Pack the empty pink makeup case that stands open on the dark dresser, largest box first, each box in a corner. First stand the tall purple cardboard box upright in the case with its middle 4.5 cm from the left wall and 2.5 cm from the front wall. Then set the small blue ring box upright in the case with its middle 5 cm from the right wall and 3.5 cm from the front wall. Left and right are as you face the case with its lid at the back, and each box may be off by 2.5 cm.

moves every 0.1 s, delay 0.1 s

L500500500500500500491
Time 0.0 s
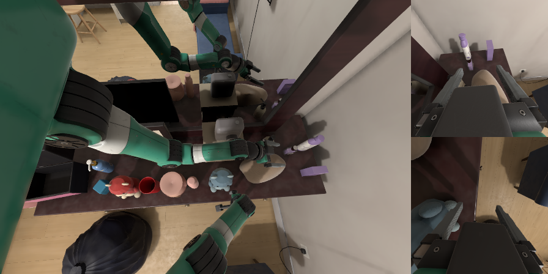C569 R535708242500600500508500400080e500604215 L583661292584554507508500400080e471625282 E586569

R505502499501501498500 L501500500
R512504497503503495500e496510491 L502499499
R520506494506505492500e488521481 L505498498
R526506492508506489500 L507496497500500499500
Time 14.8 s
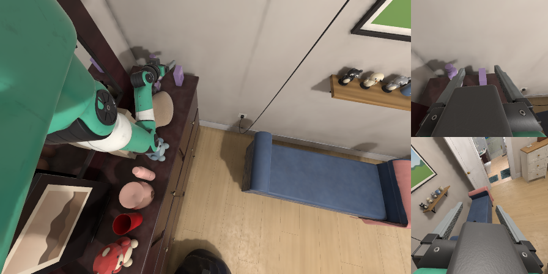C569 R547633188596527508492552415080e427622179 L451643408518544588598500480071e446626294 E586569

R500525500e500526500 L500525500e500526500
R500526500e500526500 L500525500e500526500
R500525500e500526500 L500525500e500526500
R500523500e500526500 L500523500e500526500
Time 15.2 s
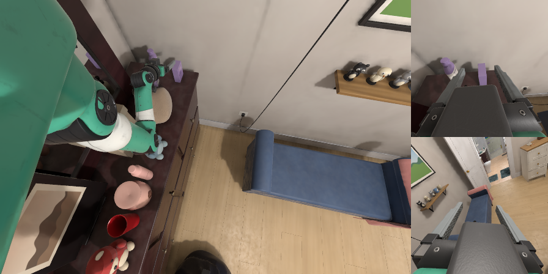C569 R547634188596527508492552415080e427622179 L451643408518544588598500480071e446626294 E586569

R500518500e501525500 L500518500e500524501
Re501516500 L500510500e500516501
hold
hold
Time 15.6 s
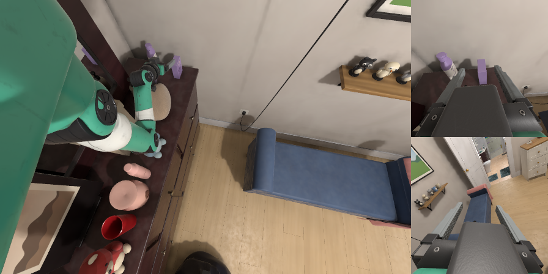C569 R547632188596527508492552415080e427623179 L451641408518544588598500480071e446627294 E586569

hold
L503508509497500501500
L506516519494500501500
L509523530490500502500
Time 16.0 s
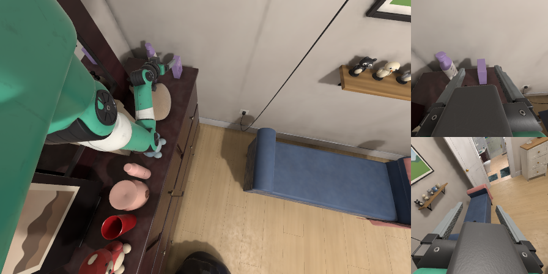C569 R547632188596527508492552415080e427623179 L451642408518544588598500480071e446627295 E586569

L511529535487500503500
L512535539485500504500
L512540541484500504500
L510540536485500503500
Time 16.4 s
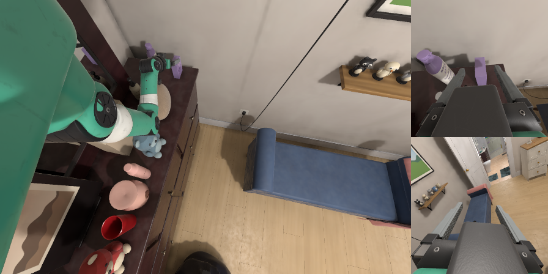C569 R547632189596527508492552415080e427623179 L454652420516556581598500480071e446623310 E586569

L508538528487500503500
L505532519
L503525514496500501500
L502518509
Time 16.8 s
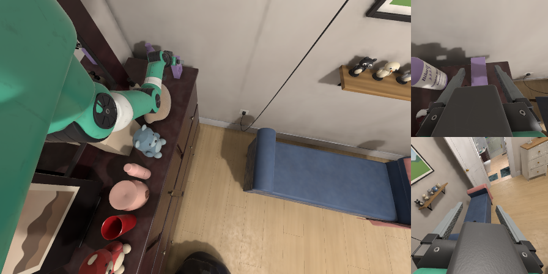C569 R547632189596527508492552415080e427623179 L457666432514569571598500480071e448613327 E586569

L501512506
hold
L500503501
hold
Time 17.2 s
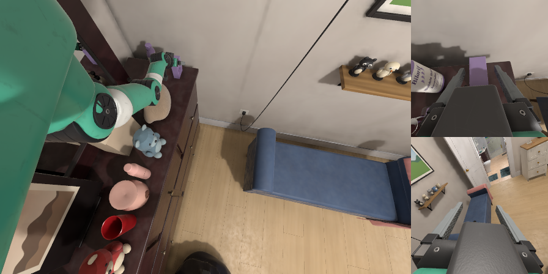C569 R547632189596527508492552415080e427623179 L458670434514569571598500480071e448609332 E586569

hold
L500500500
L500500500500500500460
L500500500500500500460
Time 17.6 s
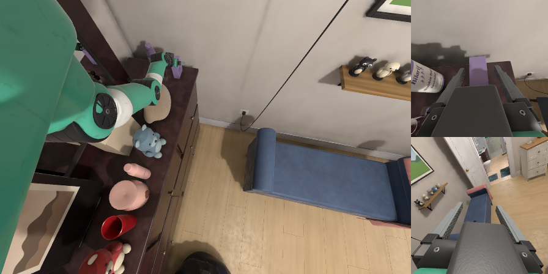C569 R547632188596527508492552415080e427623179 L458670434514569571598500480071e448608332 E586569

L500500500500500500460
L500500500500500500460
L500500500500500500460
L500500500500500500465
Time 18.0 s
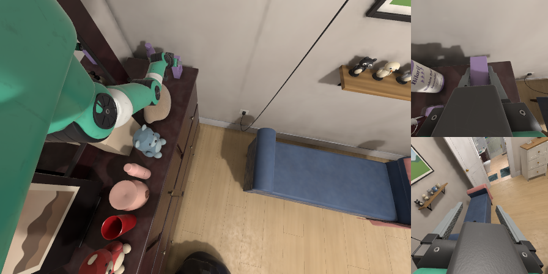C569 R547632188596527508492552415080e427623179 L458670434514569571598500480034e448608332 E586569

hold
hold
L500495499501500500500
L499488497503500500500
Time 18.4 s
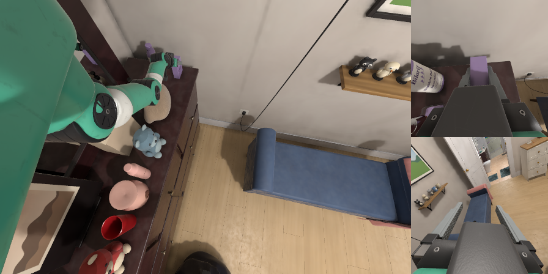C569 R547632188596527508492552415080e427623179 L458670434514569571598500480034e448608332 E586569

L499479493506500499500
L498471490509500498500
L497463486512500497500
L497458484513500497500
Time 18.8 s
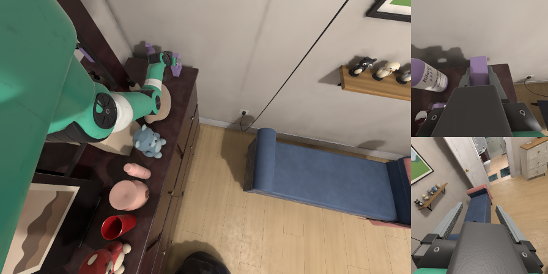C569 R547632188596527507492552415080e427623179 L457663431515564576598500480034e448614326 E586569

L497460485513500497500
L498466488511500498500
L498478493
L499489497504500499500
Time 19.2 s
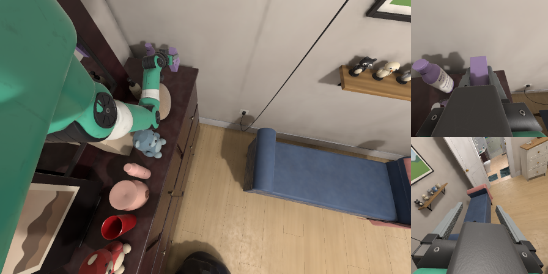C569 R547632188596527507492552415080e427623179 L456649426517552584598500480034e447621314 E586569

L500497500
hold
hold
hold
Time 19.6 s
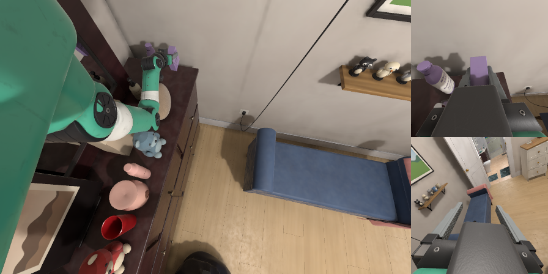C569 R547632188596527508492552415080e427623179 L456648426517550585598500480034e447622313 E586569

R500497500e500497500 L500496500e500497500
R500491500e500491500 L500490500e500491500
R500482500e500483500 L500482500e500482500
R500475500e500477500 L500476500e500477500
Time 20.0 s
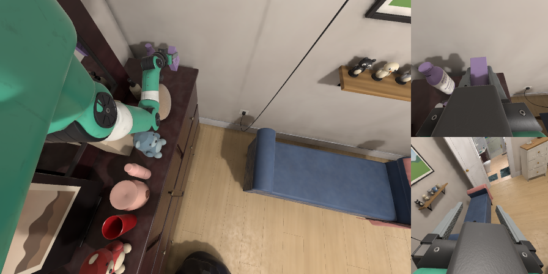C569 R547632188596527508492552415080e427624179 L456648426517550585598500480034e447622313 E586569

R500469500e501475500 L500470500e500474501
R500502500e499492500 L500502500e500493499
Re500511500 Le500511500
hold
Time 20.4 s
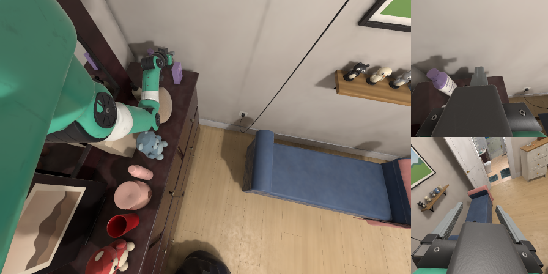C569 R547633188596527508492552415080e427622178 L456649426517550585598500480000e447621313 E586569

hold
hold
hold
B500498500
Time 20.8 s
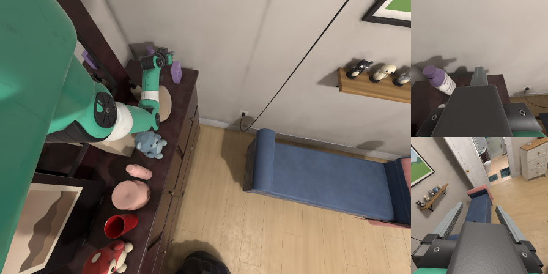C569 R547631188596527508492552415080e427623179 L456647426517550585598500480000e447622313 E586569

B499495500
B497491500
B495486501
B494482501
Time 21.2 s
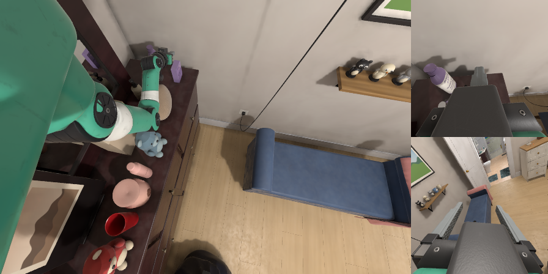C569 R547631188596527508492552415080e427623179 L456647426517550585598500480000e447621313 E586569

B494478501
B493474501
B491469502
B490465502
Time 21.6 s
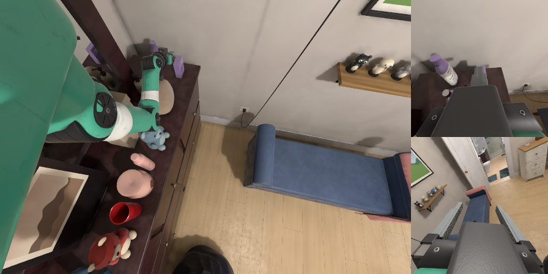C569 R547631188596527508492552415080e427623180 L456647426517550585598500480000e447621314 E586569

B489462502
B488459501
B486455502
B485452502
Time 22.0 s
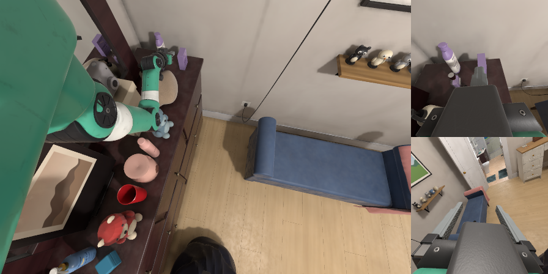C569 R547631188596527508492552415080e427623181 L456647426517550585598500480000e447621315 E586569

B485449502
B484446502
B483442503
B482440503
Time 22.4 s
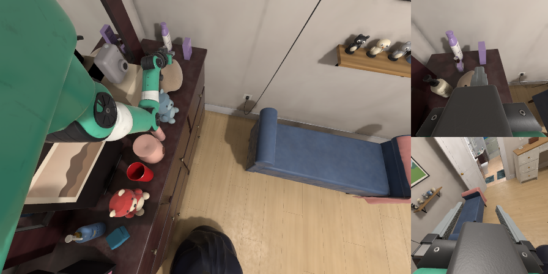C569 R547631188596527508492552415080e428623182 L456647426517550585598500480000e448621316 E586569

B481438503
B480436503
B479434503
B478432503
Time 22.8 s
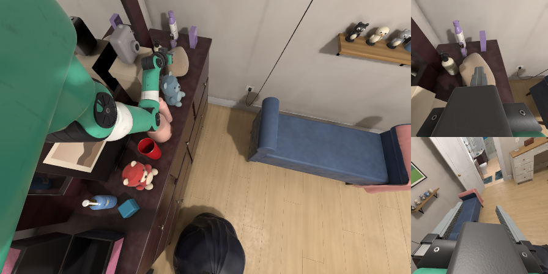C569 R547631188596527508492552415080e428623182 L456647426517550585598500480000e448621316 E586569

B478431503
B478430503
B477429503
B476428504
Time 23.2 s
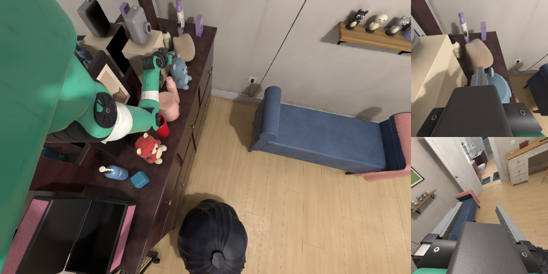C569 R547631188596527508492552415080e427623179 L456647426517550585598500480000e447621313 E586569

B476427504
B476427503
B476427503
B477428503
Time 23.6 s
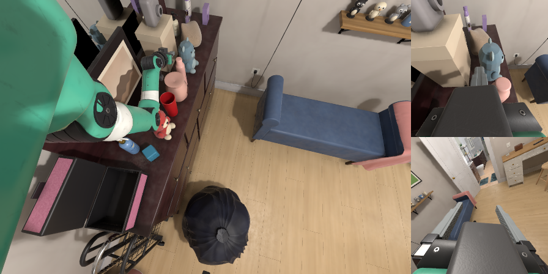C569 R547631188596527508492552415080e428623183 L456647426517550585598500480000e448621317 E586569

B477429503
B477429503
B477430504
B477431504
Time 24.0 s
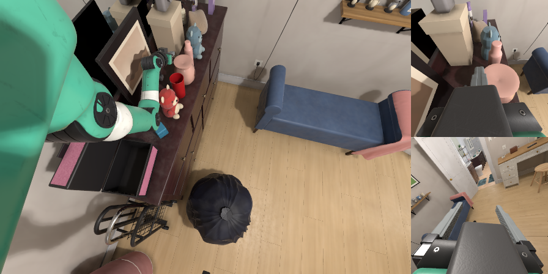C569 R547631188596527508492552415080e428623183 L456647426517550585598500480000e448621317 E586569

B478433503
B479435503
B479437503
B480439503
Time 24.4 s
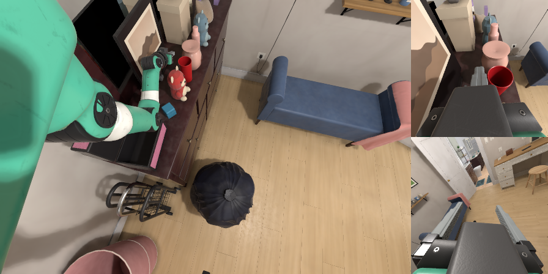C569 R547631188596527508492552415080e428623182 L456647426517550585598500480000e448621316 E586569

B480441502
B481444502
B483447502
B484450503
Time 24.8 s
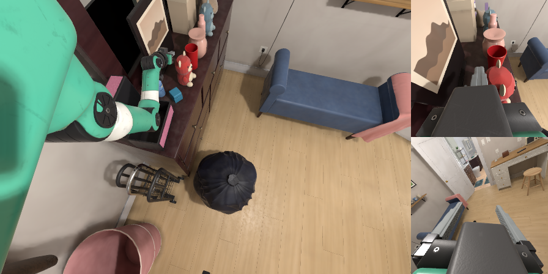C569 R547631188596527508492552415080e428623182 L456647426517550585598500480000e448621316 E586569

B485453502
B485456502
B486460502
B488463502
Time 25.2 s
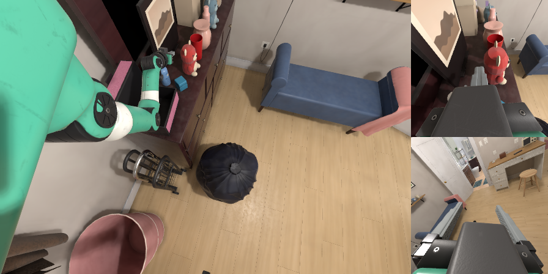C569 R547631188596527508492552415080e427623181 L456647426517550585598500480000e448621315 E586569

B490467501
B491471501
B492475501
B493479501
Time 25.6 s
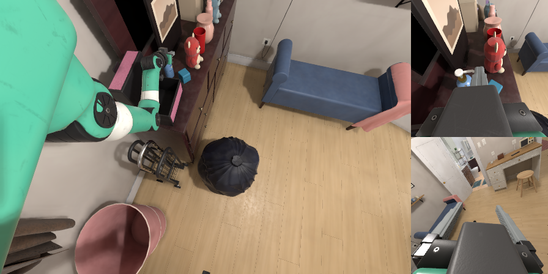C569 R547631188596527508492552415080e427623180 L456647426517550585598500480000e447621314 E586569

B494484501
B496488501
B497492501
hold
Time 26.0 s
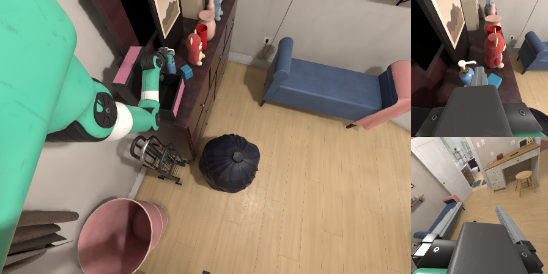C569 R547631188596527508492552415080e427623179 L456647426517550585598500480000e447621313 E586569

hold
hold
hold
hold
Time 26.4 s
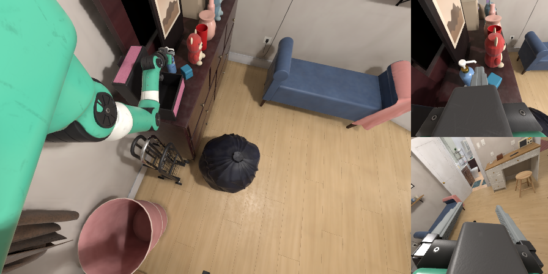C569 R547631188596527508492552415080e427623179 L456647426517550585598500480000e447621313 E586569

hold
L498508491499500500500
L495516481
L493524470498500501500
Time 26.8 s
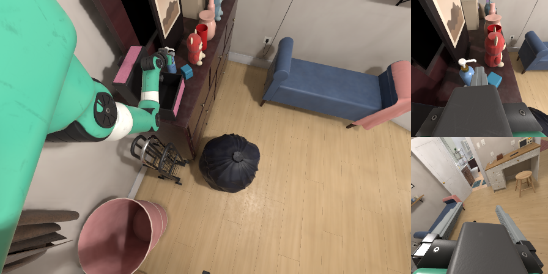C569 R547631188596527508492552415080e427623179 L456649425517550585598500480000e447622312 E586569

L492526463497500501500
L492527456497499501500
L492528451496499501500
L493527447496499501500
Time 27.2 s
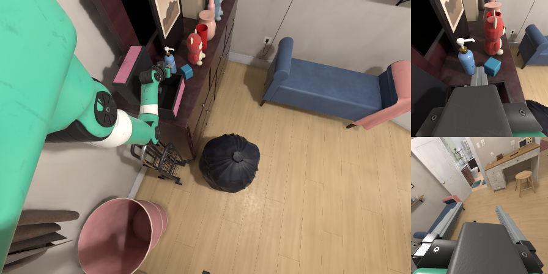C569 R547631188596527507492552415080e427623179 L453658411516553583598500481000e447626301 E586569

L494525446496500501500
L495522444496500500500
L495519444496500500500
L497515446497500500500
